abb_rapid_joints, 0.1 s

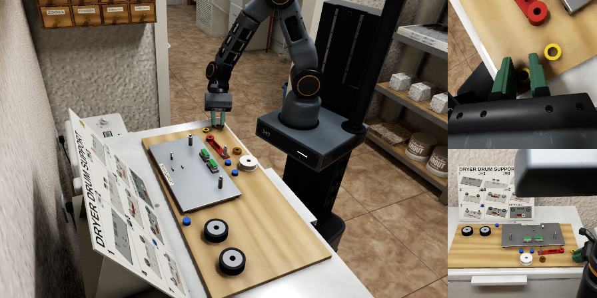R joints 47 19 135 61 53 32, 358 -129 34, 45 55 -71, 78 -63 0, 20. Torso joints 458. Camera 1056 629 657, -57 -58 -58, -74 67 6
MoveAbsJ [47.1,19.5,135.0,60.6,53.4,32.2], vmax, fine, tool0;
g_MoveTo 20.5;
Set_torso [458.2];

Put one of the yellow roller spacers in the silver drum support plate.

MoveAbsJ [47.0,16.8,135.9,60.6,53.4,33.7], vmax, fine, tool0;
g_MoveTo 11.0;
